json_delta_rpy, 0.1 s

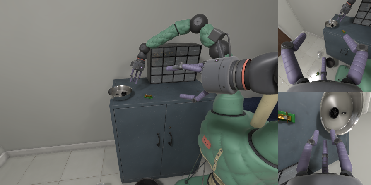R 532 -483 1053, 36 11 -93, 88 27 38, 36. L 437 61 1285, 47 -82 -31, -75 -56 36, 102. Camera 607 418 1436, -11 -88 -47, -99 14 -2

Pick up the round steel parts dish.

{"right": {"position": {"x": 4.0, "y": -0.3, "z": -11.6}}}
